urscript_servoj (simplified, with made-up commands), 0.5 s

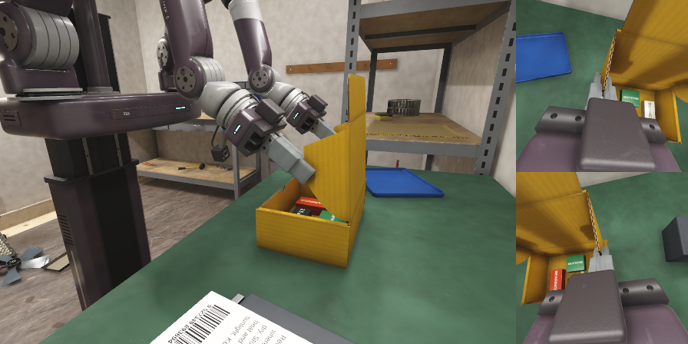R joints -11 32 30 108 11 -42 -3, 554 -126 1006, 79 2 -61, 3 -100 1, 2. L joints -17 21 53 86 24 -34 -10, 570 88 1006, 80 -1 -60, 0 -100 0, 6. Torso joints 803. Base. Camera 664 -504 1126, -43 86 -29, 90 44 -2
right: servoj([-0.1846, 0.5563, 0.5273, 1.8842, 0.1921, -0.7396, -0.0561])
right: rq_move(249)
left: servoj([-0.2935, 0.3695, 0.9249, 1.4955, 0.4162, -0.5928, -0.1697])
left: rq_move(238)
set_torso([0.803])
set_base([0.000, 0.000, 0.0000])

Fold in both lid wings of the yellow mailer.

right: servoj([-0.3627, 0.6798, 0.6378, 1.8176, 0.5243, -1.1351, 0.0229])
right: rq_move(254)
left: servoj([-0.3410, 0.4412, 1.0779, 1.4476, 0.3907, -0.9831, -0.0468])
left: rq_move(255)
